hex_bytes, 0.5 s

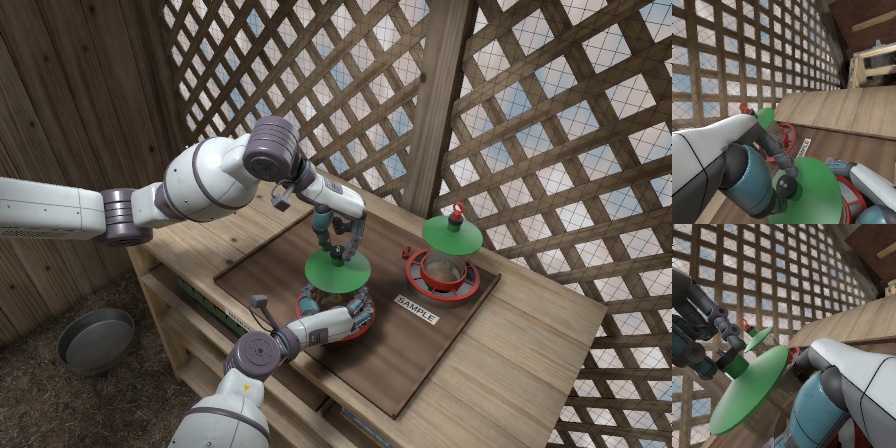R 14 721 632, 14 31 94, 99 0 -14, 91, tips 22 4 153, 29 118 157, 7 114 155. L 18 598 645, -1 100 0, -98 0 -21, 4, tips 6 -39 153, 38 -71 156, 9 -56 87. Base. Camera 823, 1 64 77, 100 -2 0

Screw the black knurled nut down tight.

8008008008008008005BD800800800800800800800800800800800800800800800E437ED90580B81670F821800800800800800800
